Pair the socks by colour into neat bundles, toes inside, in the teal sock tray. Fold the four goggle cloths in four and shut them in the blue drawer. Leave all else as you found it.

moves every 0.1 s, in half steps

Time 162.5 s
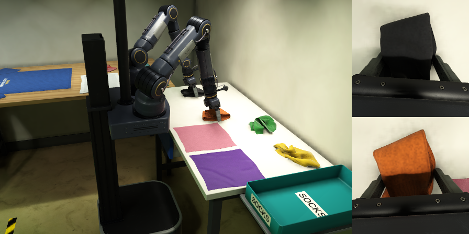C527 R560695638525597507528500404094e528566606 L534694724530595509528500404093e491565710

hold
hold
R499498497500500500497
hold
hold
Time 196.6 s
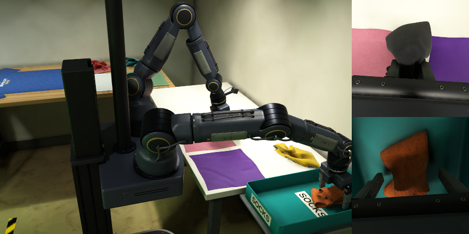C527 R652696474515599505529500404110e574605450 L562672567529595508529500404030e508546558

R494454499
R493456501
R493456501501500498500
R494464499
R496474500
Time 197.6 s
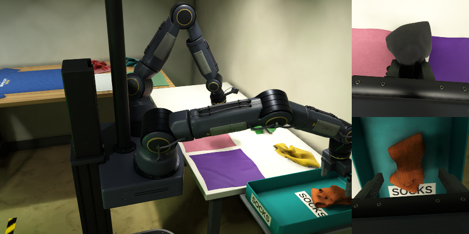C527 R650682473517598505527500404110e571593446 L562672566529595508529500404030e509546557

R475456454500508500500 L519496440
R467452443502510501468 L525496425
R463456439500510500500 L529496418
R461468438500508500463 L529498418
R458476434499508502500 L529498418
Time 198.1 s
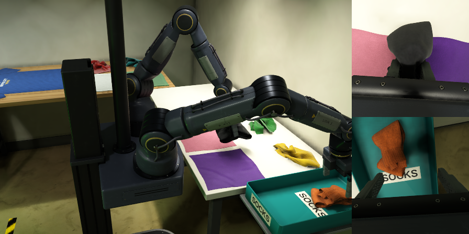C527 R642671458517598504519500402100e564579435 L570671546529595509529500404030e511548542

R455482428498506504467 L530498416500502500500
R452484429500506504500 L529498418500504500500
R451484426500506504491 L529500418498504499500
R450486428500504504500 L529500422499504497500
R450488429500504504495 L531498421501506498500
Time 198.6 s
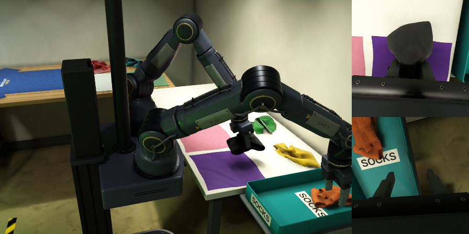C527 R629667438514599502514500401063e554570423 L578671523530595508526500403030e513553527

R450490432499504506500 L530498419500506500500
R450492437499502506495 L529498420498506499500
R450492441499502506500 L530498419
R454494450498502504496 L529498420501504498500
R458496459498502504500 L529498422500506500500
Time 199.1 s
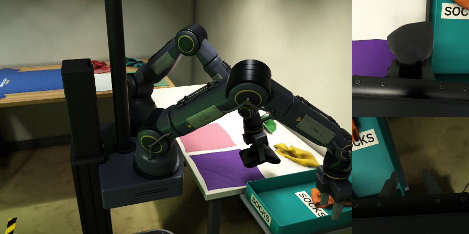C527 R616666420510599501511500401049e544564416 L588671500530595507521501402030e516562516

R461496467 L529498425
R463498476500500504500 L530500428498504499500
R468498480500500504496 L526502430499504497500
R469498481e483496486 L526504430499504497500
R469496481 L526506430500504500500
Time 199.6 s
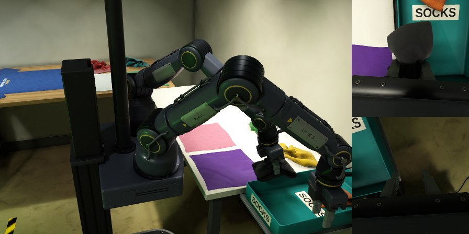C527 R607665413507600501511500401045e539561413 L596672479531595506517500402030e520573507

R468498483499500502500 L526510430500504500500
R472498485499500502495 L528514436
R479498489499500502500 L524522447498502499500
R483498493 L520530459
R490498497 L512536477
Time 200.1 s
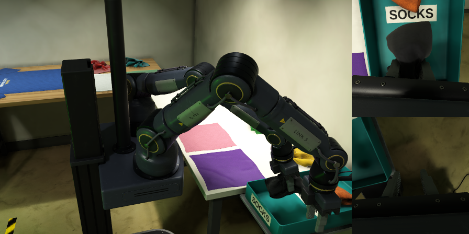C527 R601665409506600500511500401040e535559411 L603677464530595505515500401030e525592500

L505542491
R497496501 L501542498
L499542502
L499540502
L499540502
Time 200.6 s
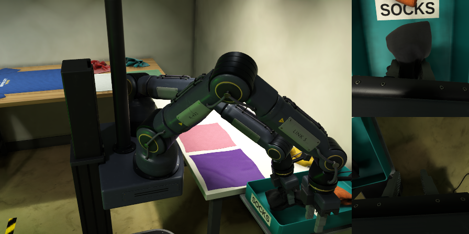C527 R600665409506600500511500401040e535559411 L605690461530595505515500401030e527602499

L497532501
L497522501
L497510501500502500500
hold
hold
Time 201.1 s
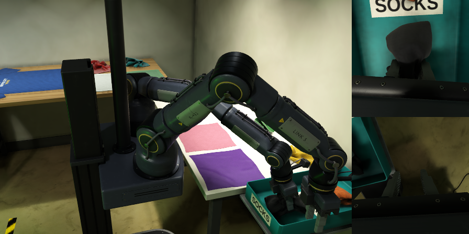C527 R600665409506600500511500401040e535559411 L605696461530595504514500401030e528606499

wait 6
L498500504
L498506504
L498512504
L501514503
L500516504
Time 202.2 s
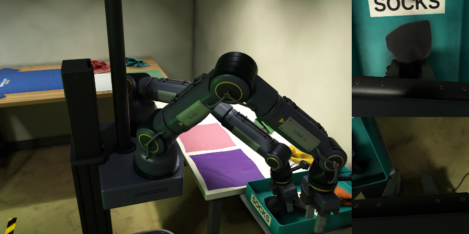C527 R600665409506600500511500401040e535559411 L605698462530595504514500401030e528609499

L500514504
L499512502
L499510502
hold
hold
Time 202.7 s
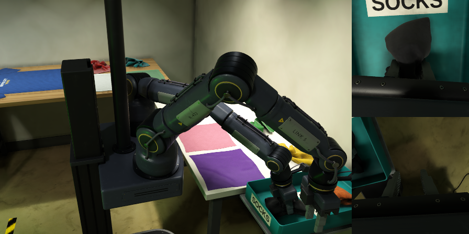C527 R600665409506600500511500401040e535559411 L606701462531595504514500401030e529611499

L496504503500500500525
hold
hold
hold
hold
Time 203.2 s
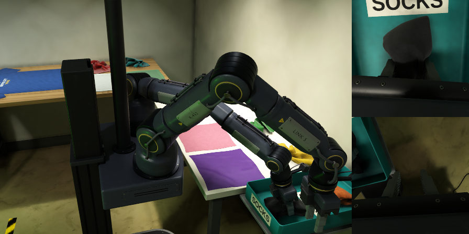C527 R600665409506600500511500401040e535559411 L606701462531595504514500401051e529611499

hold
L497502501500500500540
L497502501500500500540
L495504502500500500540
L495502502500500500527
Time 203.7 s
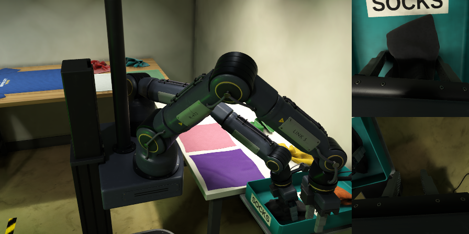C527 R600665409506600500511500401040e535559411 L606701462531595504514499401095e529611499

hold
L496502500502500501500
hold
hold
hold
hold
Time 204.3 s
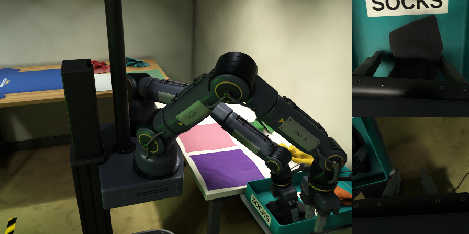C527 R600665409506600500511500401040e535559411 L606701462531595504514500401110e529611499

L495492502
L492480502
L492462502
L491450500
L491448500
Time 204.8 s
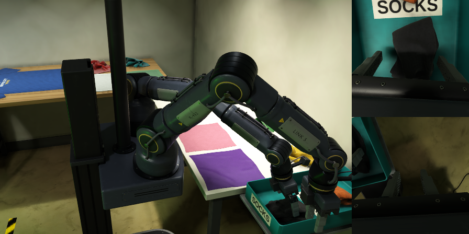C527 R600665409506600500511500401040e535559411 L605692462531595504514500401110e528604499

L490450501
L490448501
L491448500
L493458501
L495470502
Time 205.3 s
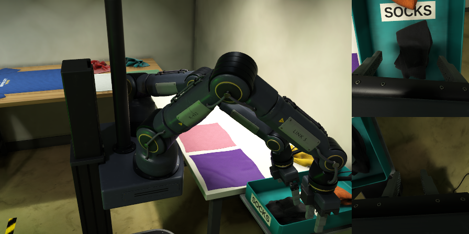C527 R600665409506600500511500401040e535559411 L603680462531595505514500401110e525594499

L496484503
hold
hold
R491498509500492500500 L490492515499504502495
R484498516499484502500 L478486532500510504485
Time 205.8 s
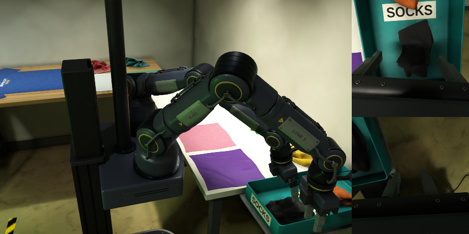C527 R600665409505600501514500401040e534558411 L602679463530595504513500401110e525590500

R478498524499478502500 L468478551499516506500
R473498533501472503500 L459476562500522509484
R471498537500470500500 L457478563500524509500
R471498541500468500500 L458482566500526509492
R473498545499468502500 L459488562501526507500
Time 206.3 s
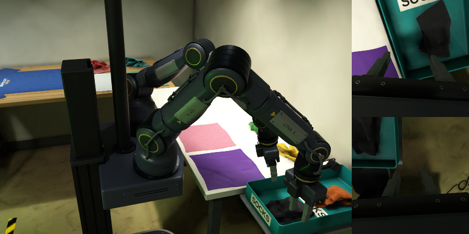C527 R593665419504600502541500409040e531555413 L591673480523597498490500400078e523572514

R474498547499466502500 L461494563502526508495
R475498550499468502500 L462498561503526506500
R474500552499468502500 L460500560502526505495
R474502556500468500500 L461500559502528505500
R473504558500470500500 L464502558503528506495
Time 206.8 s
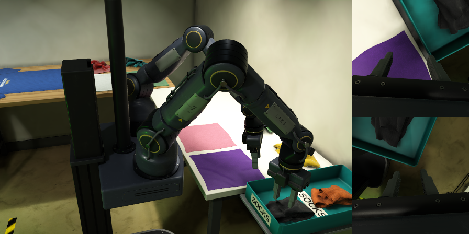C527 R586666433502600502567500426040e531553415 L581673497516599494464501407063e523562529

R475504559499470502500 L464502558503528506500
R473504563499468502500 L461504559502528505495
R474504565499468502500e514502508 L462504557503528504500
R474506565500468500500e516506509 L463504555504530505495
R475508564500468500500e520506513 L466504554504530505500
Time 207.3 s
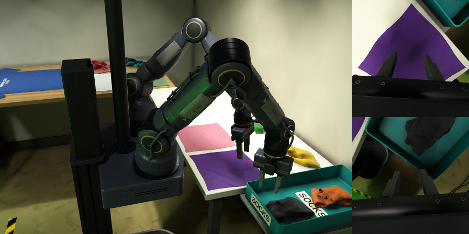C527 R580668449501600501585500448040e533553419 L572674510510599494442501419053e522557543

R474508565497468501500 L466506554502528505495
R473508567498468499500 L465506552502528505500
R473512567500468500500 L465508552504528505495
R474512568500468500500 L467506548505528503500
R475512566499468502500 L469508545504528502497
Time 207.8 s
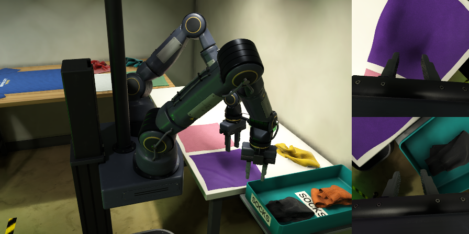C527 R573671467500600500597500476040e540555425 L563676524505600495422500437043e521556555

R475516566500468500500 L471510541503528504500
R476520565500468500500 L472514539503528504500
R475530564500468500500 L473520538504528502500
R476540565500468500500 L472528535506526501500
R477550563500470500500e553544549 L475534530506524501500
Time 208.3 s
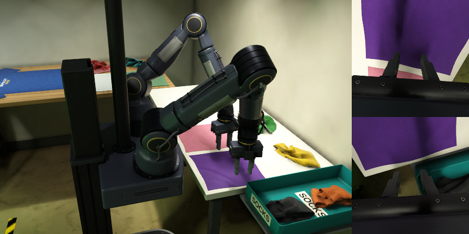C527 R567680487500600499599500510040e552561436 L555683536501600498407500463040e521557561

R480552558500472500500 L477536526504524502500
R484544546502478501500 L482532520504518502500
R489530533501486498500 L489520512502512501500
R491516516501492498500 L493510505
L495502502500502500500
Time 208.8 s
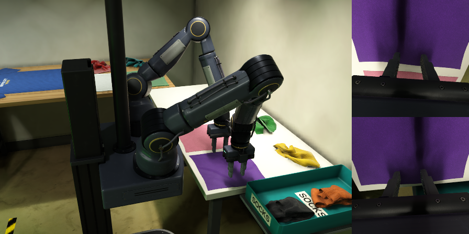C527 R564689496500600500597500525040e560569447 L552689540500600500403500475040e524560562

hold
hold
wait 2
L500500500
L500502500
hold
